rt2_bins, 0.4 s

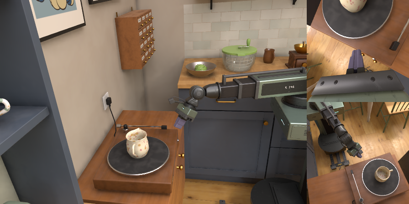R 643 214 172, 48 36 -80, 60 -80 0, 0. Camera 515 1253 805, 21 -88 -43, -98 -19 -7

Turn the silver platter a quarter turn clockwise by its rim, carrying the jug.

0 128 128 95 126 130 128 254
